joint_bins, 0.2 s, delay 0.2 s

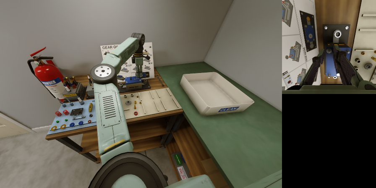R joints -10 105 91 52 78 98 51, 861 -185 98, 0 0 -100, -100 6 0, 26. Torso joints 598. Camera 235 -23 511, 68 -20 -70, -28 -96 0

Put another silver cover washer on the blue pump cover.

101 133 119 170 120 127 112 54 128
